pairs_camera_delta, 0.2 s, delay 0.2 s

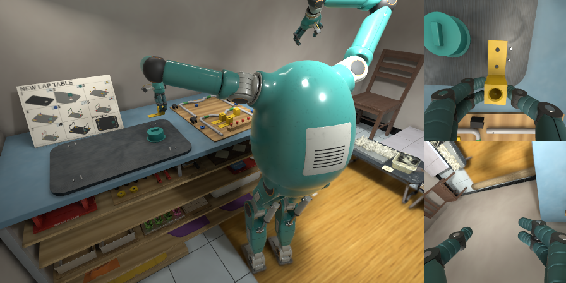R 474 -521 1139, 21 27 94, -93 36 10, 69, tips 0 -44 145, 12 43 147, -12 43 147. L -276 -178 1211, 0 85 53, -52 -45 73, 23, tips 0 21 145, 12 -20 146, -12 -19 147. Base. Camera 1466, -1 -84 -54

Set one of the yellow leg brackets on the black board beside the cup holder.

R: position x=+0 y=+0 z=+1 grip=+1 thumb thumb_x=+0 thumb_y=+0 thumb_z=+0 index index_x=+0 index_y=+0 index_z=+0 middle middle_x=+0 middle_y=+0 middle_z=+0 | L: position x=-4 y=+36 z=+19 rotation rx=+0.1 ry=-0.2 rz=+0.2 grip=-15 thumb thumb_x=+0 thumb_y=-31 thumb_z=-16 index index_x=+0 index_y=+23 index_z=-10 middle middle_x=+0 middle_y=+27 middle_z=-12 | base forward=+0 left=+0 turn_left=+0.0
